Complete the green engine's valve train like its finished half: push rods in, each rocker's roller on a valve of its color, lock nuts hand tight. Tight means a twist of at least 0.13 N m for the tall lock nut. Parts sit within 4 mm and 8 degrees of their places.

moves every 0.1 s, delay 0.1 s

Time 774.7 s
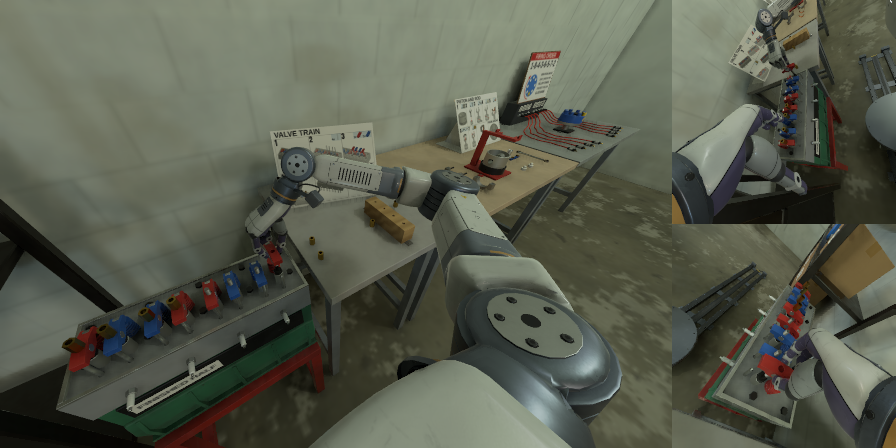C541 R463601344500600499415500448008t515531624i516562625m507545563r490542556l478542551e562566351 L390556252500600500451500413096t515512623i521394624m504394625r487393622l472396602e374567177 E460540

R500505499
R500504500
R500503500t503519493r499501500
R500502500
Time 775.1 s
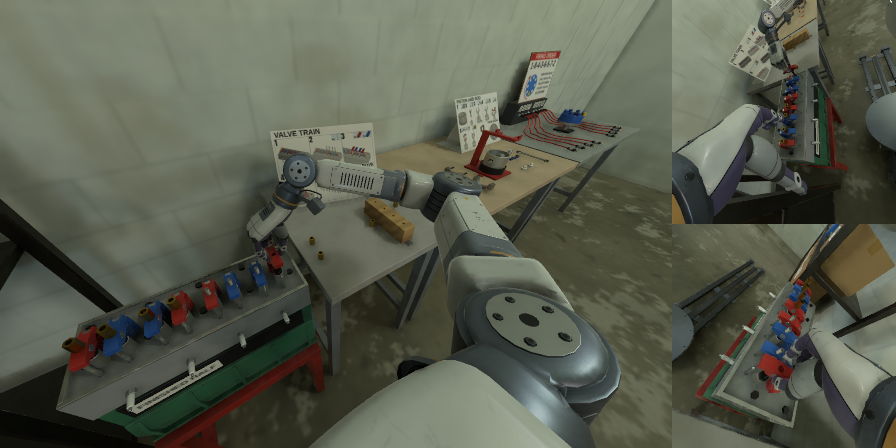C541 R463603344499600501414500448008t515531624i516562625m507545563r490542556l478542551e562567351 L390556252500600500451500413096t515512623i521394624m504394625r487393622l472396602e374567177 E460540

R500501500
hold
hold
hold
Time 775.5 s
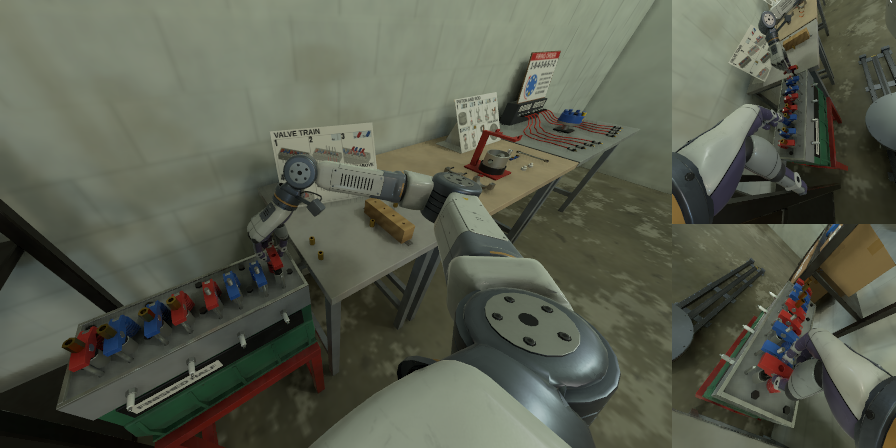C541 R463603344499600501414500448008t516531624i516562625m507545563r490543556l478542551e562567351 L390556252500600500451500413096t515512623i521394624m504394625r487393622l472396602e374567177 E460540

R500507500
R500514500
R500517500
R500516500
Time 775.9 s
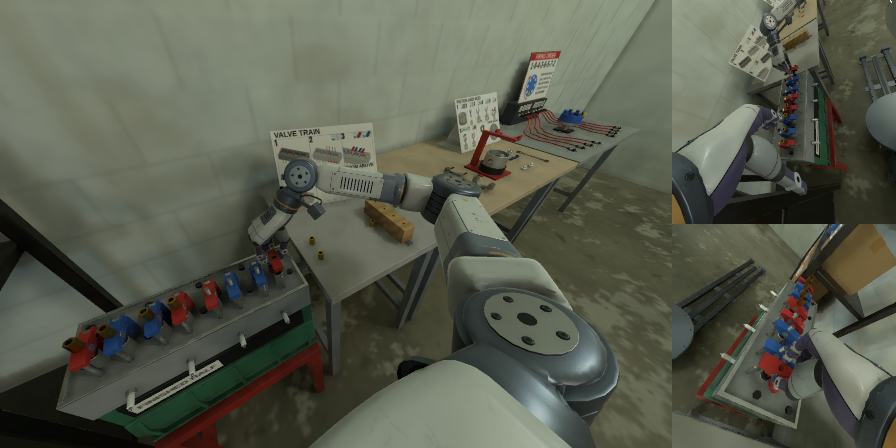C541 R463607344500600501414500448008t516531624i516562625m507545563r490543556l478542551e563569350 L390556252500600500451500413096t515512623i521394624m504394625r487393622l472396602e374567177 E460540

R500512500
R500506500
R500503500
R500503500
